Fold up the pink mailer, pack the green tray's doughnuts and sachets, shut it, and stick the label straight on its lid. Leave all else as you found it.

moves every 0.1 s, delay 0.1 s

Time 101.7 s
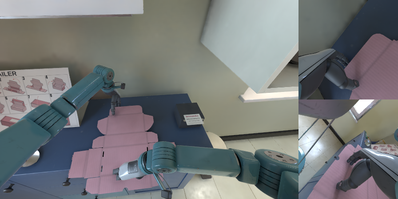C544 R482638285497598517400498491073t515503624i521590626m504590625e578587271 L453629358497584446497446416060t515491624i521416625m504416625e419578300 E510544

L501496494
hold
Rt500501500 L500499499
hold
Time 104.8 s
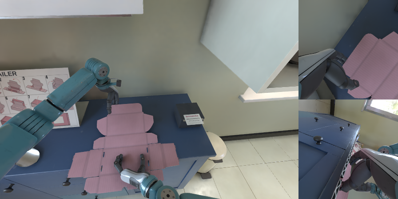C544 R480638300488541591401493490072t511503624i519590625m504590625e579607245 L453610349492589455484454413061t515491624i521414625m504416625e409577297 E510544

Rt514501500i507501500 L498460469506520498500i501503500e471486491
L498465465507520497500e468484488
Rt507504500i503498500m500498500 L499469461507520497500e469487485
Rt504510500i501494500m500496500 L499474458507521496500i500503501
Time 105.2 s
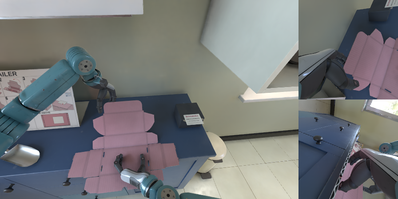C544 R480638300488540591401493490072t512503624i520590625m504590625e579607245 L452597336484593468460464416060t515491624i522415625m504416625e396571292 E510544

Rt503511500 L498478457506523495500i500504501
R501509501t504507501i503495501m500499500 L498483456503523493500
Rt505503501i503497501m500501500 L498487456500523490500
Rt505501501 L497493456498524488500
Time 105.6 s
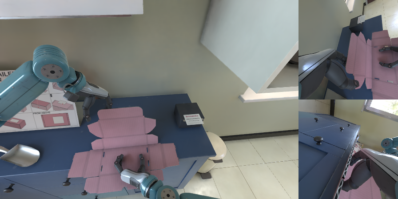C544 R479638300488541590401492490067t510507624i517589625m504587625e579607245 L451589318485597479431475432060t515491624i522416626m504416625e384568282 E510544

Rt505500500i504499500m500502500 L497498457496524486500e471492463
L498504457494523485500i499503499e474493461
Rt506499500 L499510458491521485500e479493463
Rt506499501 L500516461489519486500
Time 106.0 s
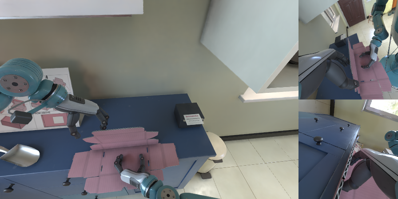C544 R480638300488541590401492490068t509506624i517589625m504589625e579607245 L451591299498597475409488461059t515491624i521418625m504416625e373564266 E510544

Ri504500501 L501521464488517488500
L501525467488514491500i501500500
L502528469489511493500i501499500
Rt506499500 L502527474492508496500
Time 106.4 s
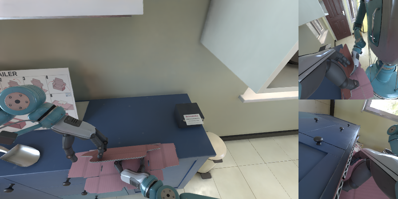C544 R480638300488541590401492490068t509506624i517589625m504589625e579607245 L452600284505591460402497482059t515491624i521418625m504416625e370566257 E510544

L501524479495504498500i500498500
L501519485
L501513491499501500500
Rt506499501 L500506497
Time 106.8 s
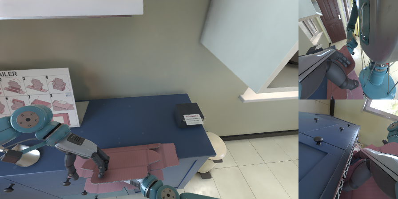C544 R480638300488541590401492490068t509506624i517589625m504589625e579607245 L453608276505589455401499487059t515491624i521417625m504416625e370568253 E510544

Rm500501500 L500502500500500500500
Li501498501
hold
hold
hold
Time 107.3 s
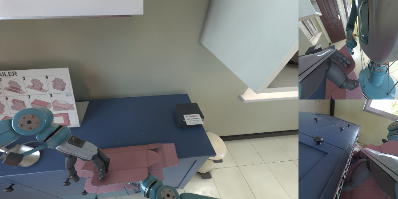C544 R480638300488541590401492490069t509506624i517589625m504590625e579607245 L453609276505589455401499487060t515491624i521415625m504416625e370568253 E510544

hold
hold
Li499500499
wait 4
L499501501
hold
L499501502
Li500501501
hold
hold
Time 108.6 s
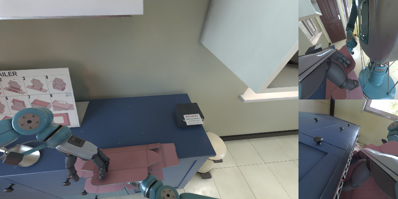C544 R480638300488541590401492490069t509506624i517589625m504590625e579607245 L452609276505589455401499487060t515491624i521415626m504416625e370568253 E510544

Rt506498500i502501500 L499488510501499501500t500495500i500504500m500504500
Rt506496500i502503500m500502500 L498475522502498501500i500503499
Rt506494500i502504500m500504500 L496468533507497502500i500504499
Ri503505500m500504500 L495467539512496503500t500496500i500502500
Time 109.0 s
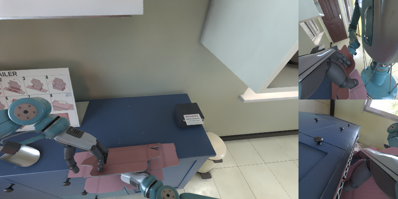C544 R480639300488541590401493490071t509505624i516590625m504592625e579607245 L451598287504592462401497483052t516486624i521419625m504420625e371567258 E510544

Rt507493501i504506500 L495471545515493504500t500486498i500509499m500505499
Rt509492501i504506500 L495478549515490505500t501476495i500515498m500508498
Rt510491500i505507499 L494486551514489506500t499504500i500499500m500500501
Rt511490499i506508499 L494493551513489507500
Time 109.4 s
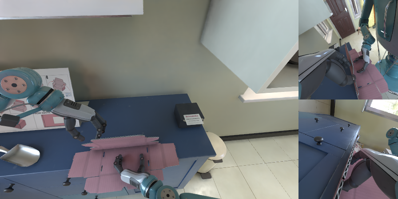C544 R480638300488541590401493490073t509504625i517590625m504594625e579607245 L449590305501598481405495471029t516471622i521429624m504425624e374566267 E510544

Rt512490499i506508499 L494500549511489507500
Rt513490499i507508500 L494505547509489507500t500506501m500498500
Rt514489499i507508500 L494509545507489506500
Rt514489498i508508499 L494510543506491504500
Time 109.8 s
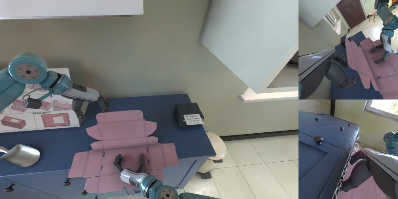C544 R479638300488541591401493490076t511502625i519593626m504594625e579607245 L446592328493600494412491453050t515486625i521421625m504421625e380569275 E510544

Rt515489498i508507499 L494499537506495501500
R503508500t515489498i509507499 L495485527508499499500
R504502500498500499500t515489498i509507499 L502475506515503498500
R504493500496500499500t515489499i508507499 L510473484520507498500
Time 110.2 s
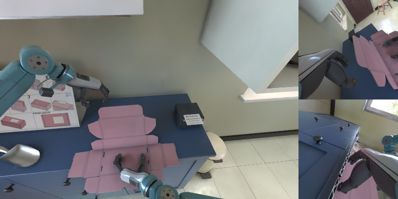C544 R480637300488541591401493490081t515498624i522595625m504594625e579607246 L445586337494600507412498452050t515486625i521421625m504420625e381568278 E510544

R507485499488499498500 L520480470515512498500
R509478500480499497500t509496499i500501500 L527490467505515499500
R511475502474498497500t497504500i495496500 L532497467497518501500
R514476502472498496500t490508501i494494500 L531500468493518502500
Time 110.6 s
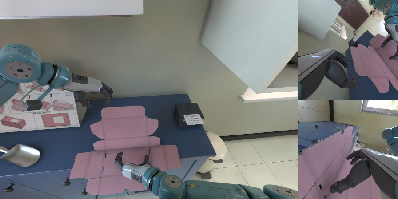C544 R483630300488562577401494490090t526492623i526599625m504594625e584597259 L456581324498598519404504471050t515486625i521421625m504420625e380568276 E510544

R525480506474501497500t490507501i495496500 L520501479495512502500
R538486511477505498500t493504501 L507501492
R547491516480508499500e535462508
R550493519482508499500
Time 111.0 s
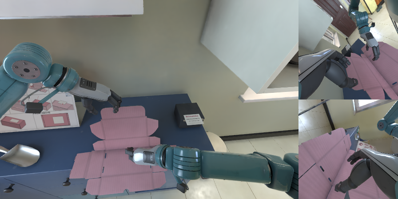C544 R501624304495586550400495499081t515498624i521595625m504594625e596580268 L461581318498599515402501481050t515486625i521421625m504420625e384569280 E510544

R552494520482509499500
R552494520482509500500t500501500
R552494519482509500500
R548494518484508499500
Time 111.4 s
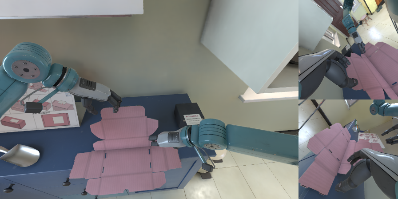C544 R521622311500595530401496512080t515499625i521595625m504594625e609565265 L461581318498599515402501481050t515486625i521421625m504420625e384569280 E510544

R529496511489505500500
R510499503
hold
hold
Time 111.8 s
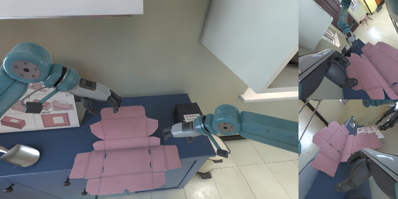C544 R528621313501598521401497516080t515500625i521595625m504594625e612561264 L461581318498599515402501481050t515486625i521421625m504420625e384569280 E510544

hold
hold
L501500500
L501500499
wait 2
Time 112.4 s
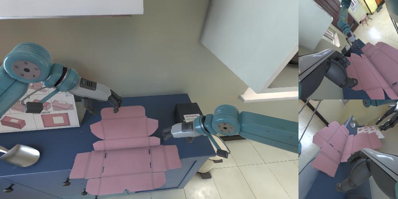C544 R528621313501598521401497516080t515500625i521595625m504594625e612561264 L461581318498599515402501481050t515486625i521421625m504420625e384569280 E510544

hold
B498502505
B491509518
B481518535
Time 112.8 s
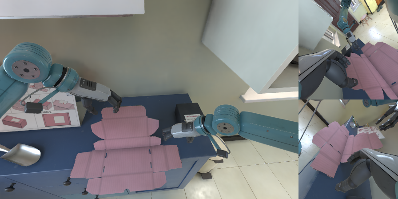C544 R528621313500598520401497516080t515500625i521595625m504594625e610561264 L461581318498599514402501481050t515486625i521421625m504420625e383569280 E510544

R497499499 B473525550
B469529558
B469529559
B473525552
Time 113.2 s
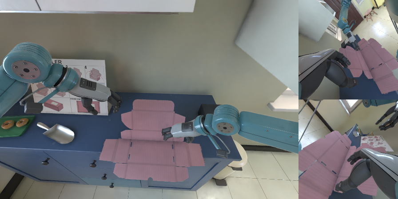C544 R528621313501598521401498516080t515500625i521595625m504594625e612561264 L461581318498599515402501481050t515486625i521421625m504420625e384569280 E510544

L501500500499500500500 B480519539
B489510521
hold
hold
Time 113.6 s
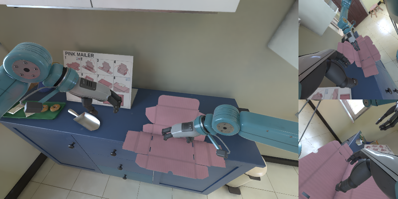C544 R528621313501598521401498516080t515500625i521595625m504594625e611561264 L461581318499599514402501481050t515486625i521421625m504420625e384569280 E510544

hold
hold
hold
hold
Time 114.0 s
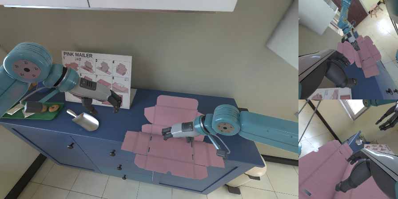C544 R528621313501598521401498516080t515500625i521595625m504594625e612561264 L461581318499599514402501481050t515486625i521421625m504420625e384569280 E510544

hold
Re500507497
Re498520492
R500500500e496530489
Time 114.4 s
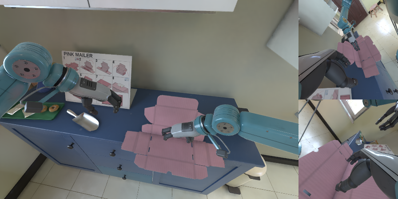C544 R528621313501598520401497516080t515500625i521595625m504594625e611565263 L461581318499599514402501481050t515486625i521421625m504420625e384569280 E510544

Re493533487
Re490533487
Re488533487
Re485533487
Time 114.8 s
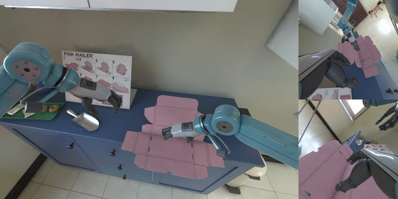C544 R528621313501598520401497516080t515500625i521595625m504594625e607579257 L461581318499599514402501481050t515486625i521421625m504420625e384569280 E510544

Re482533487
Re479532487
Re475531487
Re472530488
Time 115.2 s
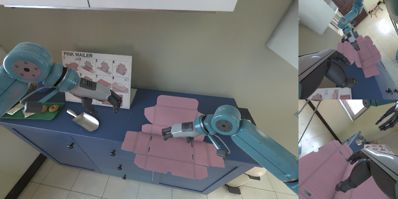C544 R528621313501598521401497516080t515500625i521595625m504594625e598593252 L461581318498599514402501481050t515486625i521421625m504420625e384569280 E510544

Re468528488
Re465526489
Re463523490
Re472516493
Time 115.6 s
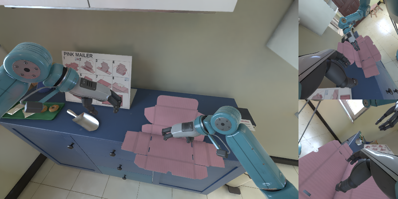C544 R528621313500598520401497516080t515500625i521595625m504594625e584604247 L461581318498599514402501481050t515486625i521421625m504420625e384569280 E510544

R500500500
hold
hold
hold
R505520511500501500500 L511519495506505500500
